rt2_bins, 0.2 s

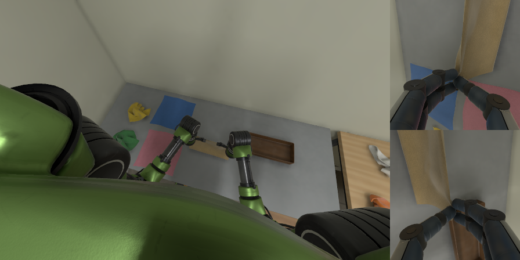R 404 -101 967, 47 0 -88, 88 0 47, 0, tips 0 -7 146, 12 5 147, -12 5 147. L 400 128 967, 47 0 -88, -88 0 -47, 0, tips 0 7 146, 12 -4 146, -12 -4 147. Base. Head 18 66. Camera 88 18 1784, 39 13 -91, 30 -95 0

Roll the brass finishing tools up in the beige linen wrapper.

0 142 129 123 127 133 128 255 128 128 128 128 128 128 128 128 128 142 128 123 128 134 128 255 128 128 128 128 128 128 128 128 128 128 128 128 128 128
